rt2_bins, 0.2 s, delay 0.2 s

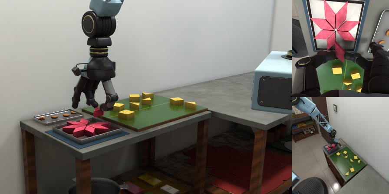R 694 -64 849, 2 -2 -100, 93 -36 3, 21, tips 0 -24 158, 30 96 176, 0 20 160, -30 95 176. Camera 99 906 1174, 39 -89 -24, -91 -41 2

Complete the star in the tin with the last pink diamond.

0 128 128 128 128 128 128 244 128 128 128 128 128 128 128 128 128 128 128 128
